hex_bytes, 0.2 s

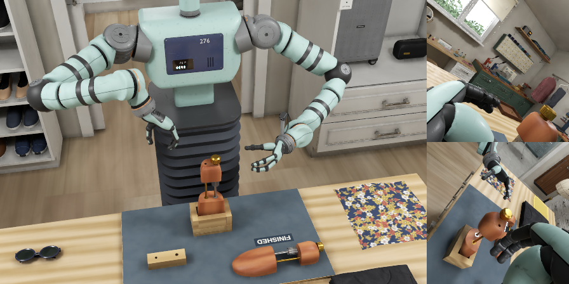R -158 822 1025, -17 99 -2, 98 16 -14, 42, tips 12 12 104, 20 66 105, 6 67 105. L 101 916 1073, -99 4 -16, -16 5 99, 78, tips 12 6 104, 18 -84 106, 3 -84 105. Base. Camera 1153, -1 62 78, 100 1 0

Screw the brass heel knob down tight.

done
